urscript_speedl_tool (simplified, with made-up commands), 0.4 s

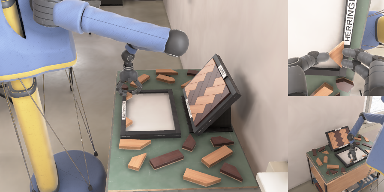R -96 1009 1539, -1 100 0, -100 -1 -3, 30, tips 0 -28 159, 15 25 160, -15 25 160. Base. Camera 1094, 0 55 83, 100 0 0

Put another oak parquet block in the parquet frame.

speedl(in_tool([-0.001, -0.002, 0.018, 0.01, 0.00, 0.00]), a=5)
rq_move(230)
set_thumb([0.000, 0.000, 0.000])
set_index([0.000, 0.000, 0.000])
set_middle([0.000, 0.000, 0.000])
set_base([0.000, 0.000, 0.000])
